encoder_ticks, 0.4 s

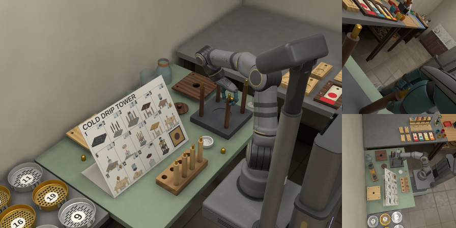R joints 62 23 45 93 -30 106 159, 327 -209 171, -1 0 -100, -99 -12 1, 13, tips 12 26 104, 20 52 105, 5 52 105. Torso joints 436. Base. Camera -352 1017 1237, 48 -61 -63, -79 -62 -1
2756,2311,2555,3104,1706,3255,3860,13,12,26,104,20,52,105,5,52,105,436,0,0,2048

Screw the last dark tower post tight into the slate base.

2763,2291,2563,3126,1690,3236,3810,12,13,26,104,20,52,105,5,52,105,436,0,0,2048
